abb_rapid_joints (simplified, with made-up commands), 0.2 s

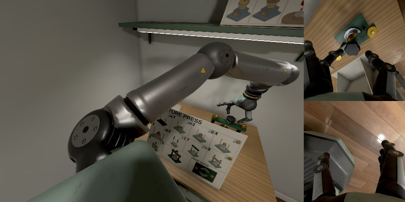R joints -22 19 -29 44 5 -15 148, 67 -351 375, 9 -12 -99, -43 -90 7, 126, tips 0 -75 145, 23 74 147, 0 74 147, -23 74 147. L joints 114 2 -140 51 -62 47 -145, 703 140 1051, 3 0 -100, -29 -96 -1, 56, tips 0 38 144, 23 -99 132, 0 -36 146, -23 -98 133. Torso joints 762. Base. Head 58 41. Camera 100 70 1498, 41 64 -65, 84 -54 0
T_ROB_R: MoveAbsJ [-22.1,18.5,-28.8,44.1,4.6,-15.4,147.5], v10, fine, tool0;
T_ROB_R: g_MoveTo 126.1;
T_ROB_R: Set_thumb [0.0,-75.3,145.1];
T_ROB_R: Set_index [23.0,73.7,146.7];
T_ROB_R: Set_middle [0.0,73.7,146.7];
T_ROB_R: Set_ring [-23.0,73.7,146.7];
T_ROB_L: MoveAbsJ [113.6,1.8,-140.2,51.1,-62.3,47.2,-145.3], v10, fine, tool0;
T_ROB_L: g_MoveTo 55.6;
T_ROB_L: Set_thumb [0.0,37.5,144.5];
T_ROB_L: Set_index [23.0,-99.2,132.2];
T_ROB_L: Set_middle [0.0,-35.8,146.4];
T_ROB_L: Set_ring [-23.0,-97.9,133.0];
Set_torso [762.2];
Set_base [0.0,0.0,0.0];
Set_head [57.5,40.6];

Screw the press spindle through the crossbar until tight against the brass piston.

T_ROB_R: Set_index [23.0,73.6,146.8];
T_ROB_R: Set_middle [0.0,73.6,146.8];
T_ROB_R: Set_ring [-23.0,73.6,146.8];
T_ROB_L: MoveAbsJ [116.8,4.4,-134.8,58.2,-62.7,41.8,-141.8], v150, fine, tool0;
T_ROB_L: g_MoveTo 55.7;
T_ROB_L: Set_thumb [0.0,37.4,144.5];
T_ROB_L: Set_index [23.0,-101.9,129.3];
T_ROB_L: Set_middle [0.0,-36.4,146.4];
T_ROB_L: Set_ring [-23.0,-101.3,130.0];
Set_head [57.4,40.6];
